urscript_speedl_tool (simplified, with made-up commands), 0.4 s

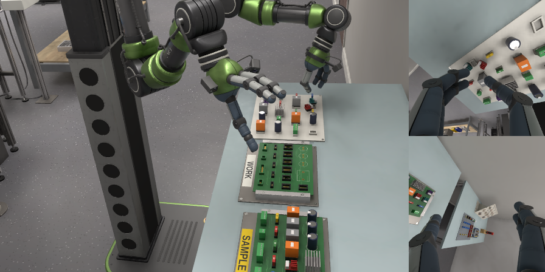R 72 423 691, 53 41 -74, 24 -91 -33, 126, tips 0 -75 146, 12 74 147, -12 74 147. L 307 685 1319, 0 97 25, -78 16 -60, 26, tips 0 22 145, 12 -21 147, -12 -21 147. Base. Camera 787, -4 54 84, 100 8 0

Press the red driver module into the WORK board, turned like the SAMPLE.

right: speedl(in_tool([0.000, 0.000, 0.000, 0.00, 0.00, 0.00]), a=5)
right: rq_move(0)
right: set_thumb([0.000, 0.000, 0.000])
right: set_index([0.000, 0.000, 0.000])
right: set_middle([0.000, 0.000, 0.000])
left: speedl(in_tool([-0.010, 0.020, 0.101, -0.07, -0.13, 0.09]), a=5)
left: rq_move(203)
left: set_thumb([0.000, 0.000, 0.000])
left: set_index([0.000, 0.000, 0.000])
left: set_middle([0.000, 0.000, 0.000])
set_base([0.000, 0.000, 0.000])
